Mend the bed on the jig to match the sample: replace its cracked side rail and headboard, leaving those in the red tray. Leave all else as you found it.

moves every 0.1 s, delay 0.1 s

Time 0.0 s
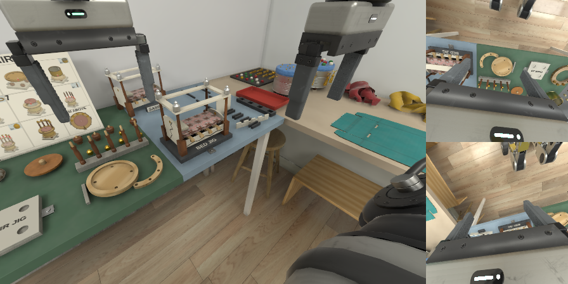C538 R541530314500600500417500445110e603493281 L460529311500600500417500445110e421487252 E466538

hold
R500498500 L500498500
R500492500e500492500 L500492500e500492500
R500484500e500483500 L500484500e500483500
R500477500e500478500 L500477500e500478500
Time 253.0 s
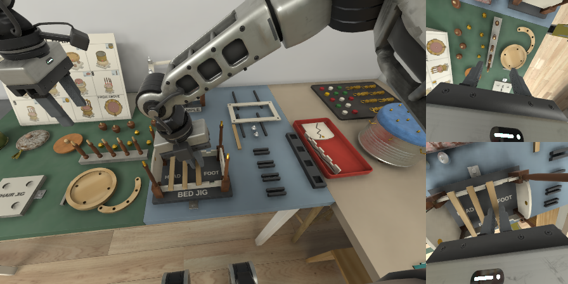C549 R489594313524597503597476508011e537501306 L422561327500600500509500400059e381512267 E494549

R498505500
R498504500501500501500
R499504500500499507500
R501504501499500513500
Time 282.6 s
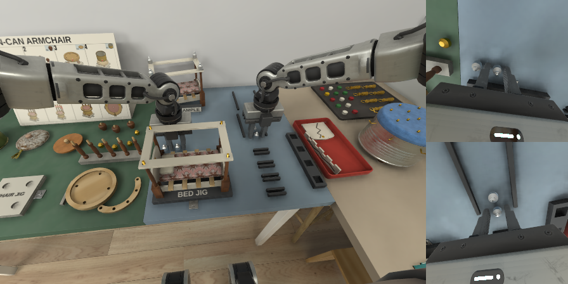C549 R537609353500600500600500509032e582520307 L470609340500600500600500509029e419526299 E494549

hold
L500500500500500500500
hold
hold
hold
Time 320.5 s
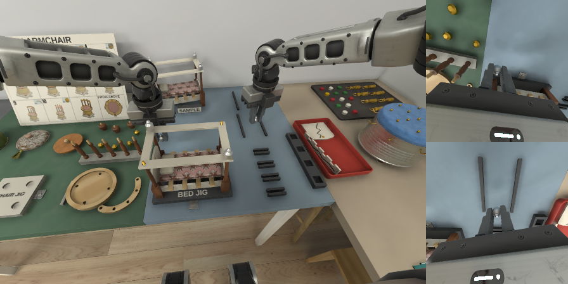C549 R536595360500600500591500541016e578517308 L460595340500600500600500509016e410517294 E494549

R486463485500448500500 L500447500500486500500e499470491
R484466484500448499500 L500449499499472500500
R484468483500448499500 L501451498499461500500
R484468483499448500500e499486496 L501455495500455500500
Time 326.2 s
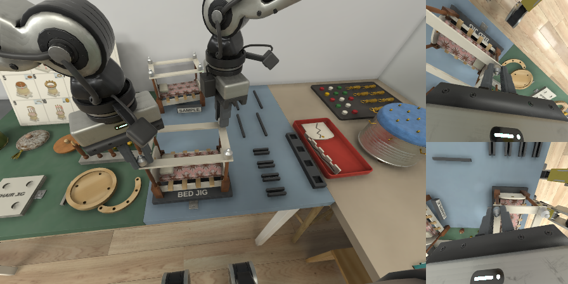C549 R505569327499600500525500403016e562483297 L464569299500600500410500457016e395504280 E494549

R500501500500530500500 L500501500500542500500
R500501500500516500500 L500501500500525500500
hold
hold
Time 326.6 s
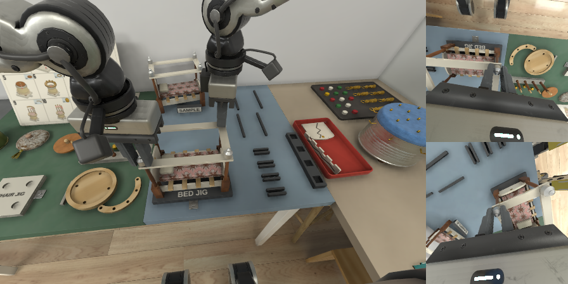C549 R505569327500600500487500401016e559479295 L464569299500600500400500506016e395506281 E494549

hold
R500501500500499500511 L500501501500500500511
hold
hold
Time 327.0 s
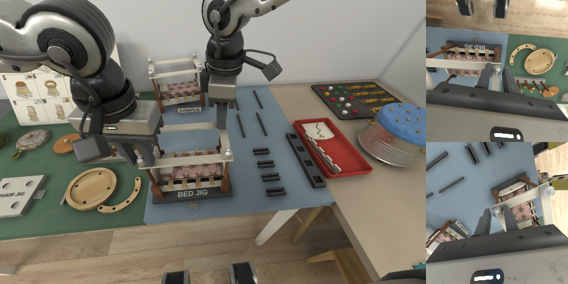C549 R505569327500600500487500401027e559479295 L464569299500600500400500507027e395506281 E494549

hold
R499499500500494500500 L500499500500490499500
R499499500500484500500 L500499500500473499500e501495498
R500500500500470500500 L500500500500459500500
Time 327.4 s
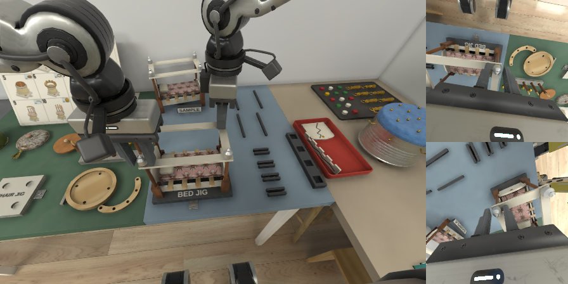C549 R504569327500600500494500400027e559480295 L464569299501600500400501495027e395506281 E494549

R501500500500456500500 L500500499500450500500e504490498
R500500500500448500500 L500500500500446500500
R500500500500445500500 L500500500499445500500
R500501501500445500500 L500500500500445500500e502490497
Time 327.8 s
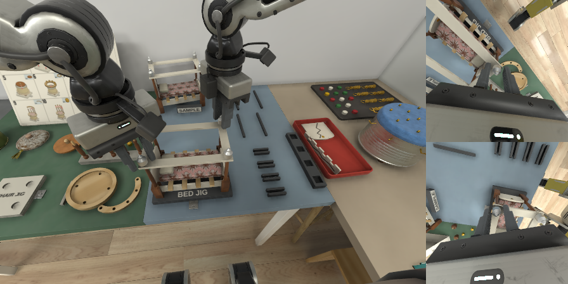C549 R504569327500600500557500418027e564484298 L464569299500600500430500428027e395503280 E494549

R500501500500445500500 L500500500500445500500
R500500500500444500500 L500500500500444500500
R500500500500444500500e506510505 L500500500500444500500e503489497
R500500500500445500500 L500500500500445500500
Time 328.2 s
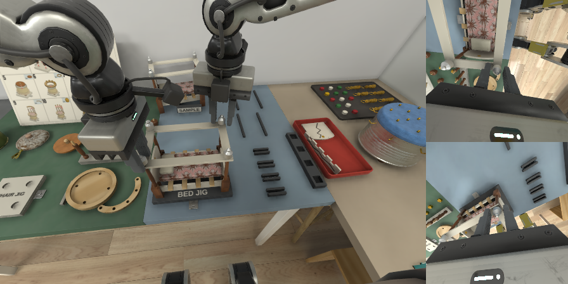C549 R504569327500600500599500488027e568491301 L464569299500600500507500400027e396499279 E494549

R500500499500445500500 L500500500500445500500
R500500500500445500500 L500500500500444500500e504489496
R500500500500445500500 L500500500500444500500
R500500500500445500500 L500500500500445500500e506487495
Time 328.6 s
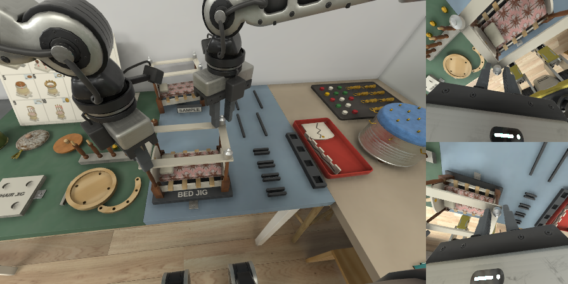C549 R504569327500600500576500565027e570496304 L464569299500600500579500438027e398494277 E494549

R500500500500444500500 L500500500500445500500
R500500500500444500500e503508503 L500500500500445500500
R500500500500445500500 L500500500500445500500
R500500500500445500500 L500500500500444500500
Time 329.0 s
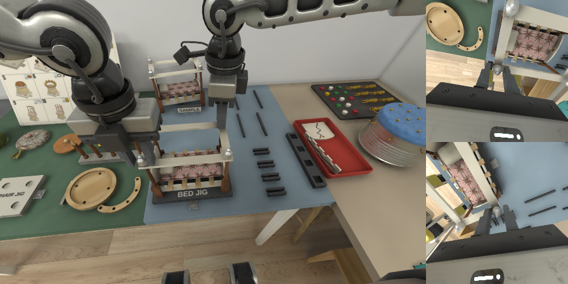C549 R504569327500600500502500600027e572501305 L464569299500600500599500517027e400489275 E494549

R500501500500444500500 L500500500500444500500e510485494
R500500500500444500500e502507502 L500500500500445500500
R500500500500445500500 L500500500500445500500
R500500500500445500500 L500500500500445500500
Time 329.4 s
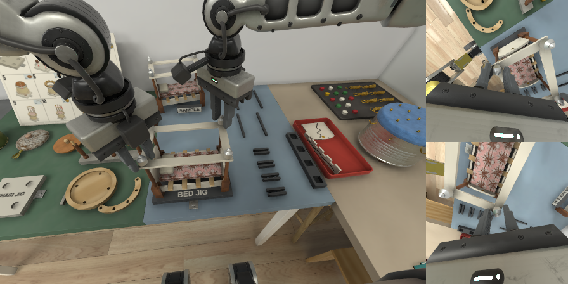C549 R504569327500600500427500569027e573505306 L464569299500600500554500584027e404482273 E494549

R500501500499445500500 L500500500500445500500
R500500500499448500500e500504501 L500500500499451500500
R500500500500453500500 L500500500499463500500e514486493
R500500500501466500500 L500499500500478500500
